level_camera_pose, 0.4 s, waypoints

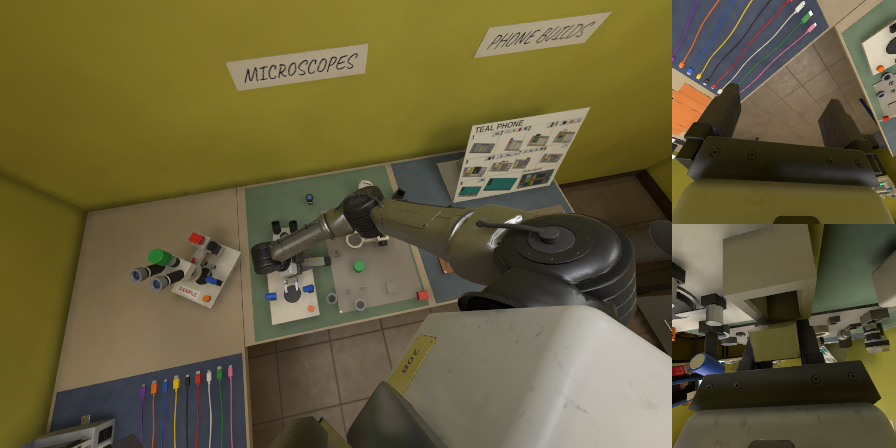R -109 830 179, 54 83 10, -18 0 98, 30. L -367 503 -237, 0 100 0, 64 0 77, 94. Base. Head -50 69. Camera 1645, 0 93 36, 100 0 0
R473707295554583510482500598030 L408626191500600500564500577094 B500500500 E500500

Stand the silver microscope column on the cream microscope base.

R472696295536592516459501591000
